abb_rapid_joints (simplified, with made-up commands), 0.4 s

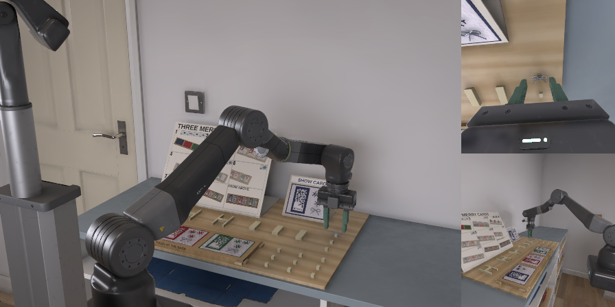R joints 21 69 37 0 74 -21, 709 -315 46, 0 0 -100, 1 -100 0, 46. Torso joints 486. Base. Camera -761 -711 756, 85 44 -30, 46 -89 -2
MoveAbsJ [20.7,68.7,37.2,0.1,73.8,-21.1], v10, fine, tool0;
g_MoveTo 46.1;
Set_torso [485.8];
Set_base [0.0,0.0,0.0];

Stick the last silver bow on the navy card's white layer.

MoveAbsJ [20.8,69.5,36.7,0.1,73.6,-21.2], v10, fine, tool0;
Set_base [0.0,0.2,0.0];
